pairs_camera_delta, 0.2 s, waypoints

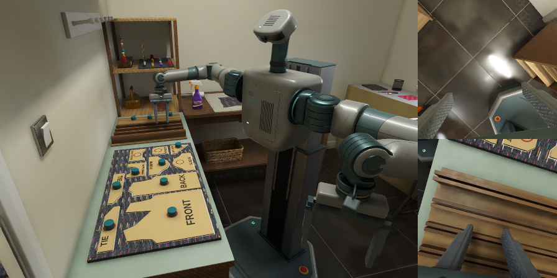R -288 -112 1590, 1 96 28, -95 10 -31, 54. L 299 263 609, 1 90 44, -92 -17 36, 128. Base. Camera 679, -1 -90 -44

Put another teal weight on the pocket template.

R: position x=-49 y=-37 z=+78 rotation rx=+10.4 ry=-4.1 rz=+1.8 | L: position x=+0 y=+0 z=+0 | base forward=+0 left=+0 turn_left=+0.0
